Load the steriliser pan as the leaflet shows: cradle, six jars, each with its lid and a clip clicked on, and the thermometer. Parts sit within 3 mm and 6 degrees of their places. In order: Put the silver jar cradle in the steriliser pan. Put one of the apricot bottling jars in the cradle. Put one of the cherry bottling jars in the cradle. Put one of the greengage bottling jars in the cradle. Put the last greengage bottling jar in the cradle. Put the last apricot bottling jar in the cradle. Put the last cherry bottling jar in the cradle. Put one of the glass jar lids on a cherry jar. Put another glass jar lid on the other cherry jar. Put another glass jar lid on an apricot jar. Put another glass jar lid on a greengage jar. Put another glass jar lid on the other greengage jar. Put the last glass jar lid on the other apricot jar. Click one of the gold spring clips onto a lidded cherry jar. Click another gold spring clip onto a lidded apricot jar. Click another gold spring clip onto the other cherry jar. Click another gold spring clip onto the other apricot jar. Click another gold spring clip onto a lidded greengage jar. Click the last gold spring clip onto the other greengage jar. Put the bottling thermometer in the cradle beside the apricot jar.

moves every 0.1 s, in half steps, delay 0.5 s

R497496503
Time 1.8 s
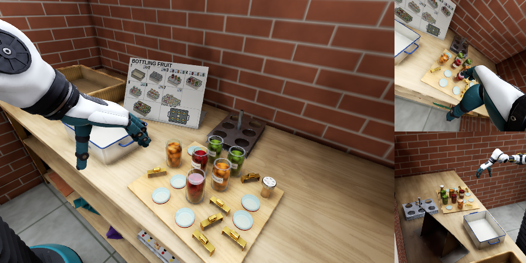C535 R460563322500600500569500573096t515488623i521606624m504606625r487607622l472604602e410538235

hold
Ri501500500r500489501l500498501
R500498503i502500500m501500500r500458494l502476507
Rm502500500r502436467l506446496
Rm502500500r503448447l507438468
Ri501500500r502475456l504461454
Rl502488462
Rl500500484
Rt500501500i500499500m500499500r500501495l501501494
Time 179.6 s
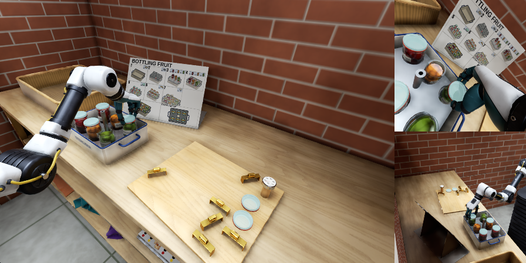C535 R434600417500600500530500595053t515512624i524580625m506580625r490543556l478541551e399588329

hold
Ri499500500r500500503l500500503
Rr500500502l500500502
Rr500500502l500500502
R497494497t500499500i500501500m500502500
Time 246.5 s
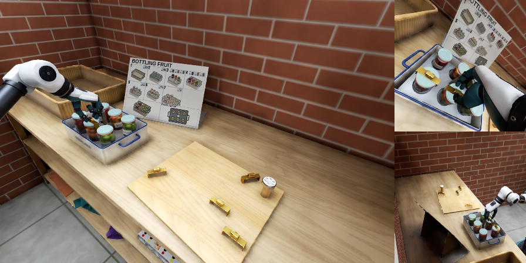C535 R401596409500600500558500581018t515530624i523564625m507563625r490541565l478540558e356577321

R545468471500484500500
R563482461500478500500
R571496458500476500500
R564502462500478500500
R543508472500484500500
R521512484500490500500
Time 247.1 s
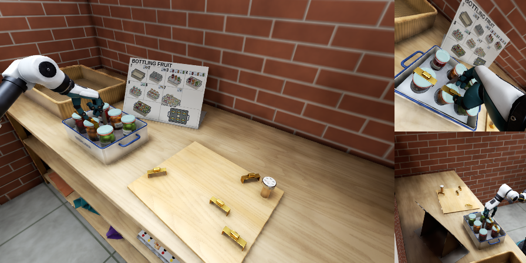C535 R404592407500600500556500583024t515527624i523566625m507567625r490540566l479539560e359576321

R506510494
R500504497
hold
hold
hold
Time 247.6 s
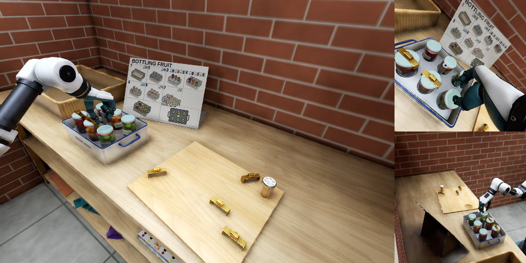C535 R419591398500600500540500592026t515526624i523567625m507567625r490540566l479539560e376577312

R499494499
hold
Re504508504
R496496499e507518507
R496496499e509524508
Re510524513
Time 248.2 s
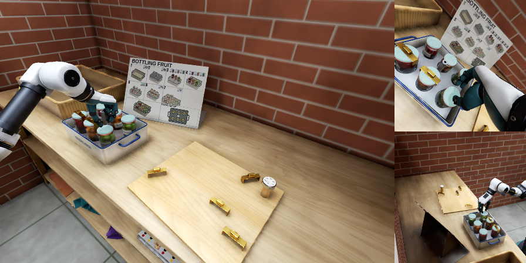C535 R420593398500600500539500592026t515526624i523567625m507567625r490540566l479539560e376577312

Re512526514
Re513530515
R499492499e514530517
Re514530517
Re515530520
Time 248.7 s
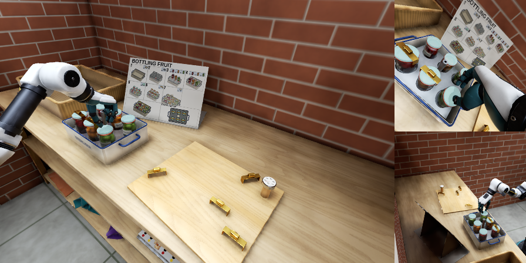C535 R420593398500600500539500592026t515526624i523567625m507567625r490540566l479539560e377581313

Re515530520
Re515530520
Re515530520
Re515528522
Re513526521
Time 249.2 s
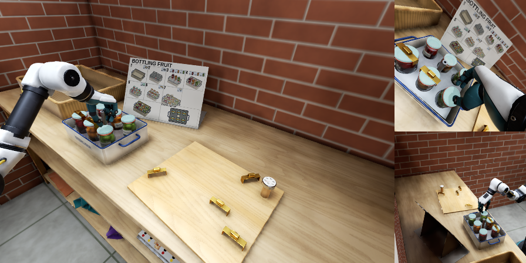C535 R420593398500600500539500592026t515526624i523567625m507567625r490540566l479539560e380589317

R499496499e512522517
R499496499e510516513
Re507512510
R496498499
hold
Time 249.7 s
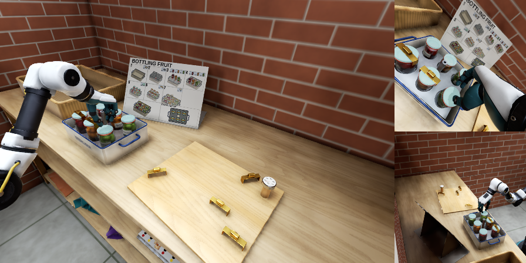C535 R420592398500600500539500592026t515526624i523567625m507567625r490540566l479539560e382595322

hold
hold
R499500499
hold
hold
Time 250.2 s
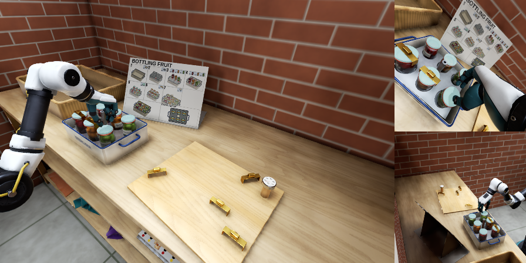C535 R420593398500600500539500592026t515526624i523567625m507567625r490540566l479539560e384599325

R507498493500496500500
R520498485500492500500
R543500472500484500500
R562502462500478500500
R582504449500472500500
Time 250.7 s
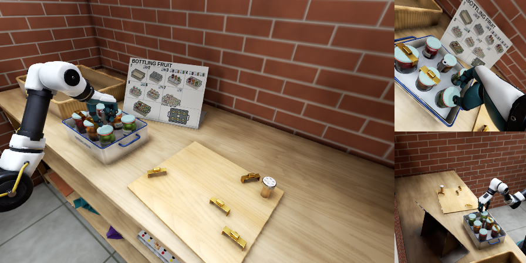C535 R420593398500600500539500592026t515526624i523567625m507567625r490540566l479539560e384599325

R592506445500468500500
R598508442501466501500
R599510443501466501500
R598508442503466500500
R598508442501466499500
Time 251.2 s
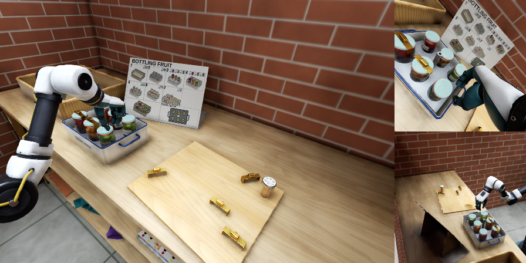C535 R432594391500600500525500597026t515526624i523567625m507568625r490540566l479539560e398596314

R595508444501468499500
R591510449500470500500
R577514455500472500500
R559518462500478500500
R536520474500486497500
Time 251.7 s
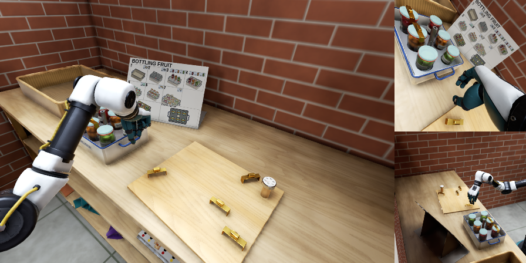C535 R454596378500600500499500600026t515526624i523567625m507568625r490540566l479539560e413587299

R518518484500492497500
R504512493
R499506496
hold
hold
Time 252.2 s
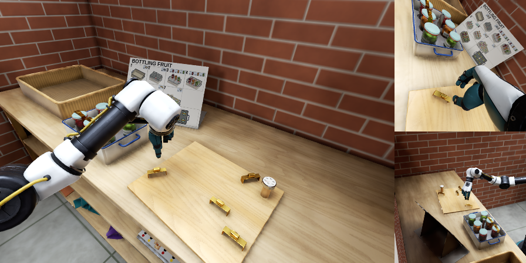C535 R475601367499600500476499597026t515526624i523567625m507567625r490540566l479539560e418571303

hold
hold
hold
R493496496
hold
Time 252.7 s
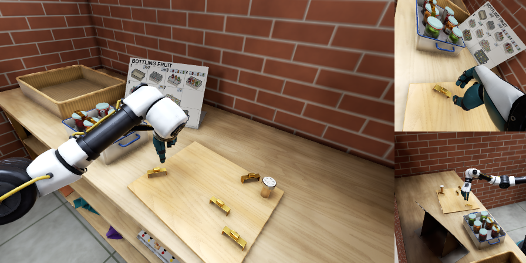C535 R476604366500600500474500597026t515526624i523567625m507567625r490540566l479539560e418571304

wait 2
R487498496t500504500i500497500m500496500
R480502495500498500500t500505499i500498500m500498500l500500499
R473514493t500503500i500497500m500497500l500501500
R470526493t500505499i500498499r500500499l500500499
R477540495t500498500i501500500m499500500r500499500l500500501
R490544496t500504499i500497499m500497499r500500499l500500499
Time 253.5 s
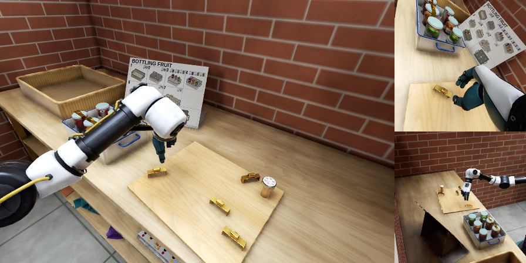C535 R476604366500600500474500597026t515526624i523567625m507567625r490540566l479539560e418572302

R496540499t500498500i500502500m500501500r500500501l500500501
R496530499t500504500i500499500m500498500r500500499l500500499
R494520497t501507498i500498499m500497499r500500497l500500498
R497512497t501511497i499495499m500495498l501500497
R496504499t500496501i500501501m500501501r500500501l500500501
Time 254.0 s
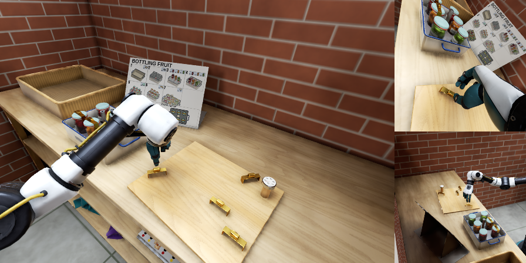C535 R471610365500600500473500596018t515531624i524564625m506564625r490540566l479539560e418579295

R497500497t499492502m500503501
Rt499491503i501503502m500504502l500500502
Rt499501501i500495500m500496500
Rt500505500
Rt500508500i500492500
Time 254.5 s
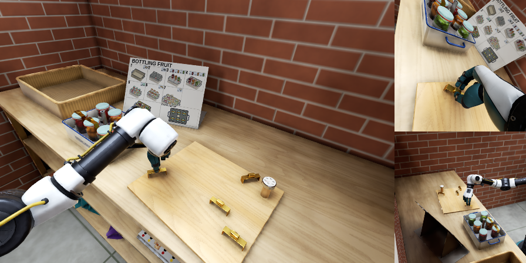C535 R471617365500600500473500596009t516537622i523561624m506561624r490540563l479539557e417581295

Rt500506500i500494500m500495500
Rt500500499i500499499m500495500
Rt501505498i499496498m500498499
Rt502513496i499494498m500497498r500500498l500500498
R496496499t502520493i498491497m499495496r500500497l501500497
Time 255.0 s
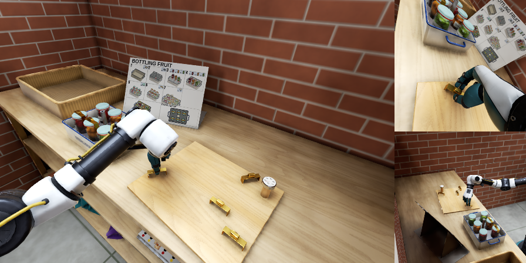C535 R471617365500600500473500596011t515533625i524559626m506559625r490540566l479539559e417581295

Rm499493497
Ri498490496m499492496r500500497l501501497
Rr500500497
Rl500500498
Rr500500497l500500498
